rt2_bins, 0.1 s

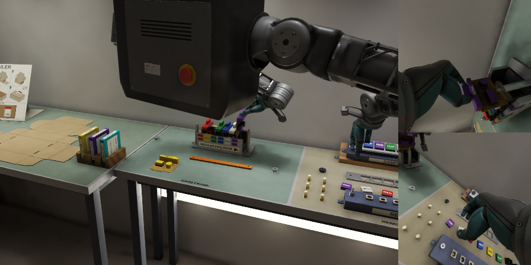R 424 -327 173, 0 0 -100, 94 35 0, 36, tips 15 21 124, 24 72 125, 6 73 125, -10 40 66. L 537 144 173, -21 82 -53, -96 -27 -4, 14, tips 14 -27 124, 15 -67 125, 6 -45 63, -10 -43 56. Base. Camera -686 -541 650, 74 55 -38, 60 -80 0

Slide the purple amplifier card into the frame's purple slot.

0 128 128 128 128 128 128 159 128 128 128 128 128 128 128 128 128 128 128 128 128 128 126 127 128 128 255 128 128 128 128 128 128 128 128 128 128 128 128 128 128 128
